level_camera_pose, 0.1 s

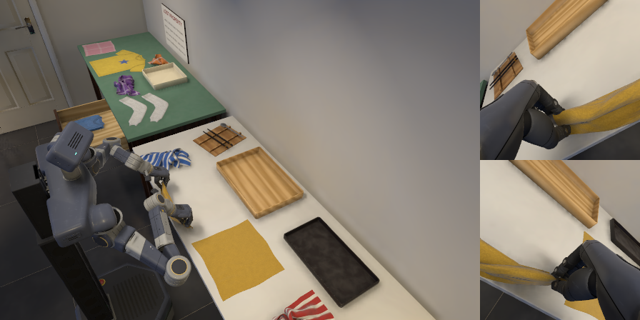R -259 1277 1015, 0 100 0, 86 0 50, 0, tips 14 40 125, 22 51 126, 4 50 126, -13 47 122, -27 49 109. L -393 1288 1257, 0 100 0, -87 0 -50, 0, tips 15 -32 124, 23 -47 125, 5 -46 125, -13 -47 122, -28 -49 110. Base. Camera 2159, 0 66 75, 100 0 0
R435819504500600500586500550000t500500500i500500500m500500500r500500500l500500500 L402822564500600500413500450000t500500500i500500500m500500500r500500500l500500500 B500500500

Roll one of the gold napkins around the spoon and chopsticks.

R436820505t506536481i497478489m501490495r500501500l500501500 L403823565500600500413500450000t502480493i497511495m500504497r500499500
